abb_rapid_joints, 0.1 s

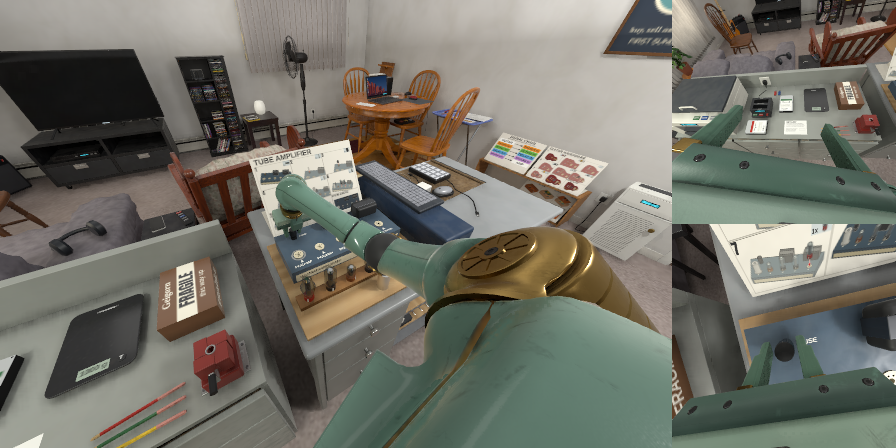R joints 45 30 -16 74 61 -107 60, 606 -405 95, 31 -12 -94, -36 -93 0, 33. L joints 14 83 57 120 -119 115 -42, 373 426 559, 82 -18 -55, -40 -86 -32, 110. Torso joints 319. Base. Head -50 40. Camera 128 -65 605, 49 -59 -64, -77 -64 0
T_ROB_R: MoveAbsJ [45.4,30.1,-16.2,74.0,60.5,-107.1,59.6], vmax, fine, tool0;
T_ROB_R: g_MoveTo 33.4;
T_ROB_L: MoveAbsJ [13.6,82.8,57.5,120.3,-119.3,115.2,-42.3], vmax, fine, tool0;
T_ROB_L: g_MoveTo 110.0;
Set_torso [319.0];
Set_base [0.0,0.0,0.0];
Set_head [-50.0,40.0];

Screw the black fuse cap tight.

T_ROB_R: MoveAbsJ [48.8,29.5,-17.0,69.2,64.2,-111.1,54.8], vmax, fine, tool0;
Set_base [-0.1,0.2,0.0];
